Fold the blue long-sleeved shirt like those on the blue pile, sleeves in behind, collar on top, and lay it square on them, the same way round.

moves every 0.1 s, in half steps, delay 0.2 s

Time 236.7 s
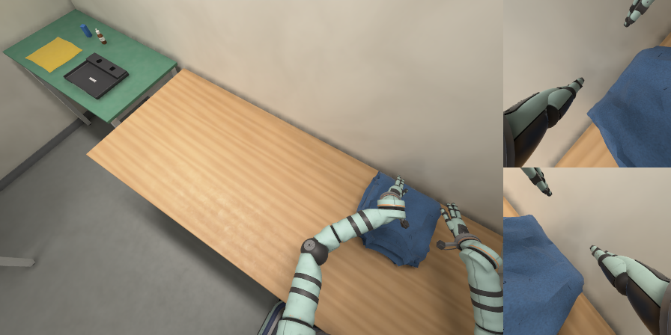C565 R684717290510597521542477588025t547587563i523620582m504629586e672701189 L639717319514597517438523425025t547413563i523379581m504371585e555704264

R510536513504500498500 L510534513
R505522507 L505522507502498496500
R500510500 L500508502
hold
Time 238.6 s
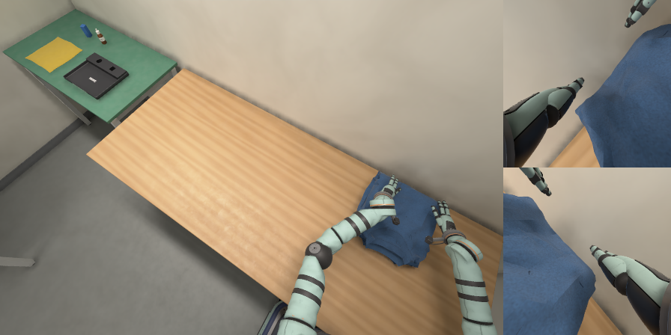C565 R689733297512596525542473587025t547587563i523620582m504629586e668704192 L644732326518596521439528426025t547413563i523379581m504371585e559707261

R500526496 L496526500
R500528496 L496528500
R498528498 L498526500
R498528498 L498528500
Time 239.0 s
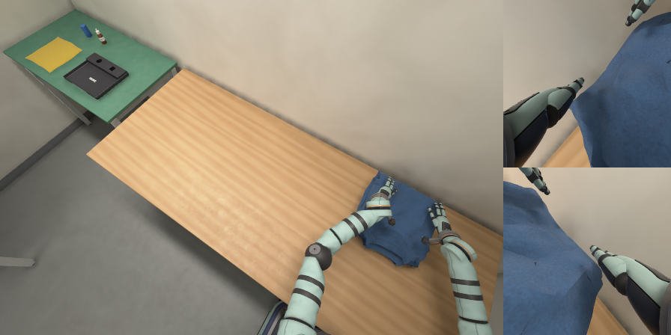C565 R689738297512596525542473587025t547587563i523620582m504629586e667705192 L644738327518596521439527426025t547413563i523379581m504371585e559709260

R500526496 L498528498
R498524496 L498526498
R498522496 L498522496
R498518496 L498518496
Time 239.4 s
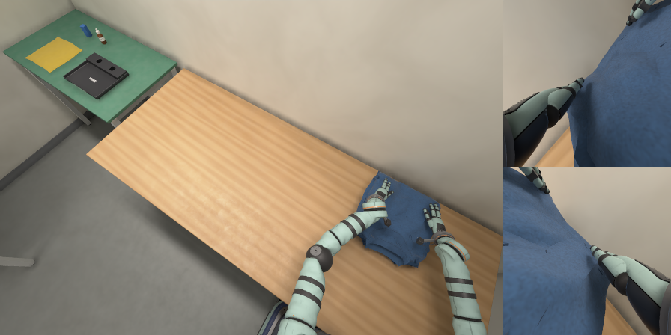C565 R690745298512596525542473587025t547587563i523620582m504629586e665707192 L644745328518596521439527426025t547413563i523379581m504371585e560711259

R498512496 L498512498m500501501
R497506496m500499501
L498500496m500502502
hold
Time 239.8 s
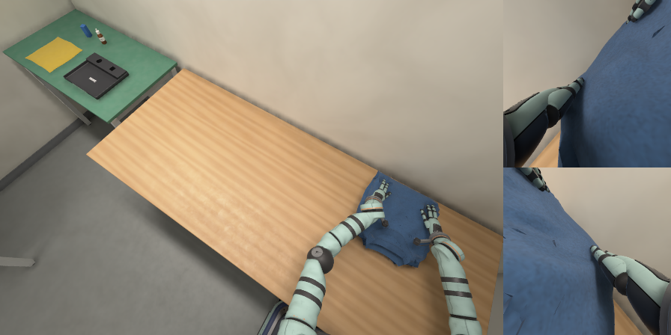C565 R690750298512596525542472587026t547587563i523621581m504630585e663708193 L644750328518596521439528426026t547413563i522379581m504370584e561712258

R499498494500500500500 L497498496
Ri499500500m500498501 Li500500498m500502502
Rm500498502 Lm500502503
hold
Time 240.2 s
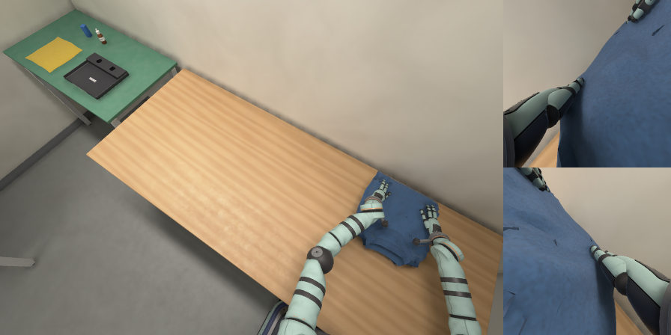C565 R690750298512596525542472586026t547587563i523621581m504630585e663708193 L644750328518596521439528426026t547413563i522379581m503370584e561712258

R497496496 Li500499497
Ri500499501 Li501499497m501503503
Li501499497
Li501499496
Li500498495
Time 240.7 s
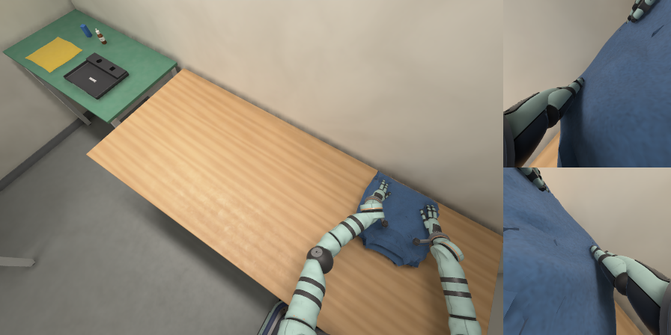C565 R690750298512596525542472586025t547587563i522621581m503629585e663708193 L644750328518596522439528426025t547413563i522379582m503371586e561712258

R499498494 L498498496i500498494m500502502
R499502494m501498502 L498502496i500500499
R498506496 L498504496i500502504
R497506496 L498506496i500502504
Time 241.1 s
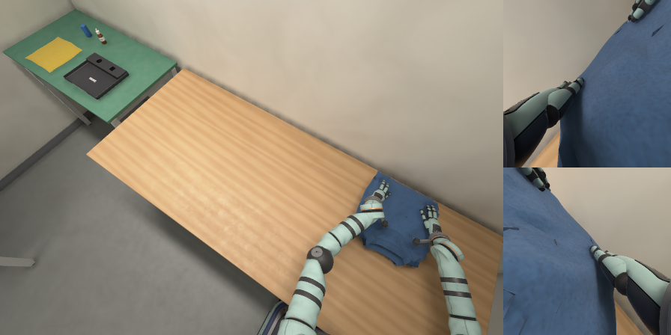C565 R690750298512596525542472586025t547587563i522620581m503629585e663708193 L644750328518596521439528426026t547413563i523377576m504371586e561712258

R497506494 L497508496i500502503
R499508494i501500501 L497508496i500501502
R498508496 L498508498i500501503
hold
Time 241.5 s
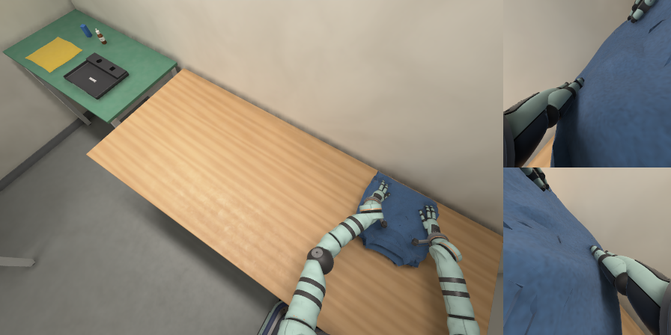C565 R690752298512596526542472586025t547587563i522621581m504629585e662709193 L644752328518596522439528426025t547413563i523379580m503371585e561712258

Rt500500499i500498502m500498503
Lm501504505
Rm500497504 Li500502502
hold
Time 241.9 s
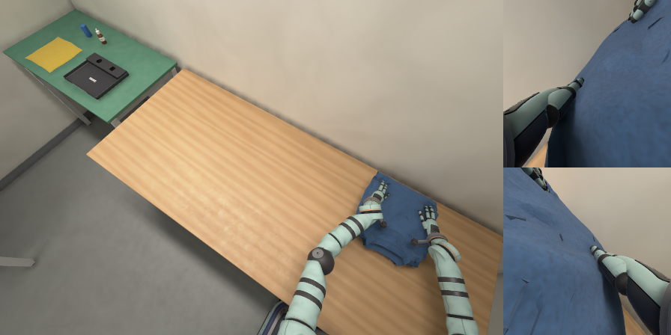C565 R690753298512596526542471586026t546587563i523621581m504630584e661709194 L644752328518596522439529426025t547413563i523379581m503370584e562713257

R499494494i500498502 L496496498i499501501
R499482494 L496484498m501504505
R499468494 L497468496m501504505
R497452494 L497452496i500501500m501504504
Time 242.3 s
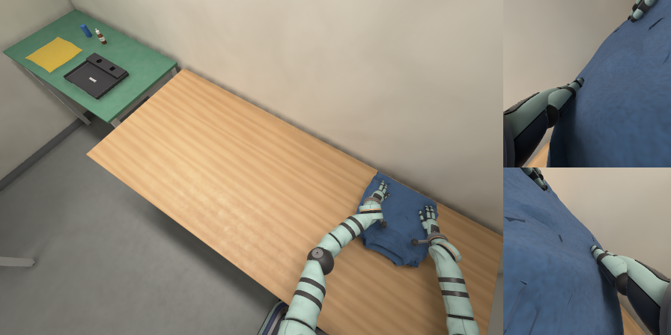C565 R690752298512596526542471586025t546587562i522621581m503629586e662709194 L644752328518596522439529426025t547413563i522380582m504371585e562713257

R495438491 L495440491i500500499
R493428489i500501499m501500500 L493430489m500500499
R490426485498502500500m500502498e519476496 L492426485m499497496e492474515
R488426480 L488424480498500502500m499496496
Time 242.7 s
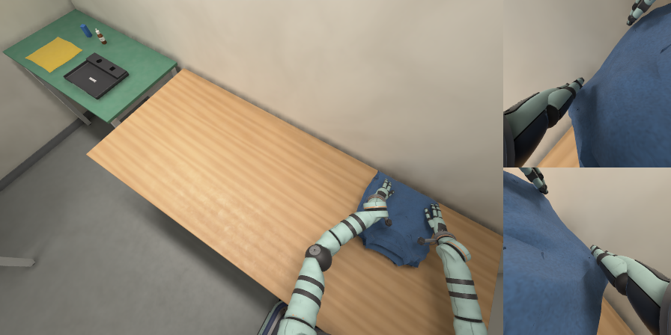C565 R689741297512596525542472586024t547587562i522619582m504627588e665708192 L643741327518596521439528426022t547413563i522381582m505375590e559711259

R485428476498502502500 L485428476498498502500
R483434474m500500499 L485434474498498502500
R482438470498502502500m500500499 L481438472498498502500
R480440465496504502500m500500499 L478438469498496502500
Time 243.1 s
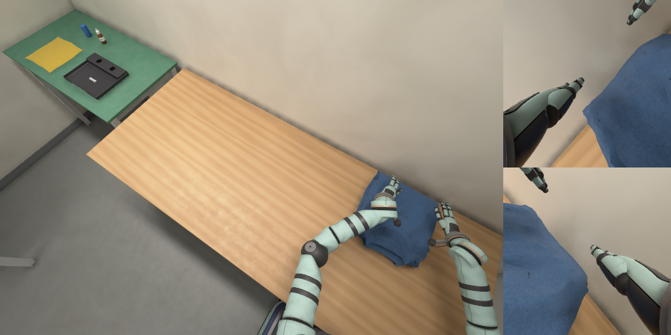C565 R687726293512596524543473586025t547587562i522620581m504629586e671704189 L641726323517596521439527425024t547413563i522380581m504371586e556707263

R479440461496506503500 L474440465496496503500
R477442457496506503500 L471442460496496503500
R476444453496504503500e515488492 L467446458496496503500
R472448448496504502500e515488492 L463448455496496503500
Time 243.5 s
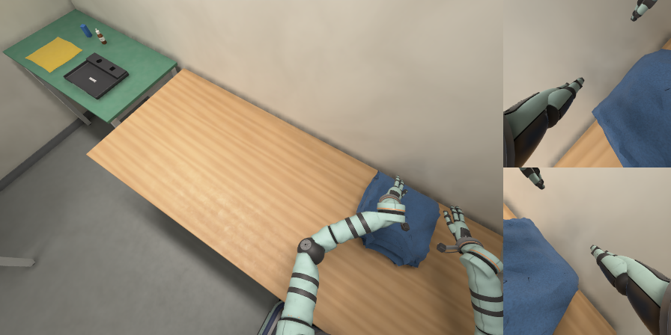C565 R683715287512597522546475585025t547587562i522620581m504629585e674703187 L637715318515597520441525423024t547413563i522380581m504371586e552705265

R472450446496506502500 L461450453496496503500
R471454444496506503500 L459452453496494503500
R469460442494506503500 L460460451496494503500
R469464444494506503500 L460466449496496503500e483488508
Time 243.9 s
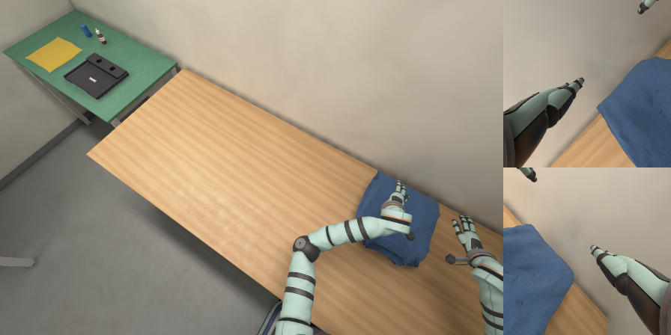C565 R677702274511598519550478584025t547587562i522620581m504629585e678701184 L628702307513598517443522421024t547413563i522380581m504371586e548704266

R469470444494504503500 L460472449494496503500e481488508
R469476444494504503500 L460476449493496505500
R469480442496506503500 L460480447493496505500
R467482440496506503500e518480484 L460482445
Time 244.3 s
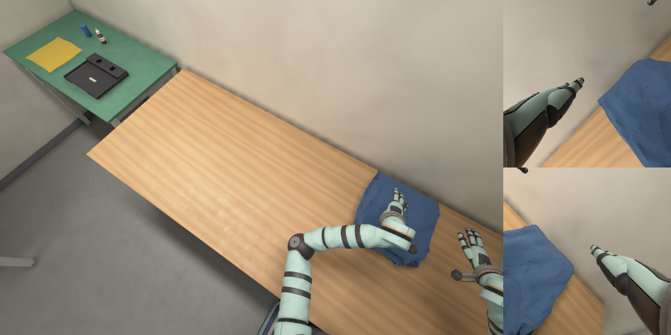C565 R670696262510598515553482583025t547587562i522620581m504629585e680701182 L619696296510598515446518418024t547413563i522380581m504371586e544702268

R465482439494504503500e531452474 L461484443496498503500
R463482439494504503500e541428465 L459484441494496503500
R465488439493504505500e537426462 L461486443494496503500
R469492442493504505500e524440467 L462490447494496503500e452440510
